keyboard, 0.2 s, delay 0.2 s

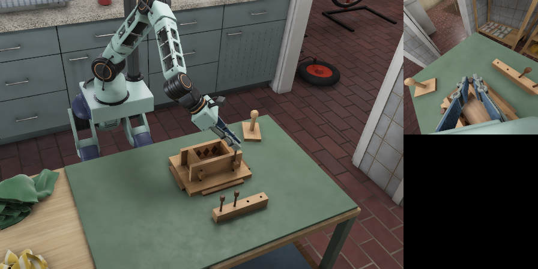R 164 855 1021, 70 72 -5, -7 0 -100, 14. Base. Camera 1017, 4 63 78, 100 -6 0

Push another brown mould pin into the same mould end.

> f12 x7
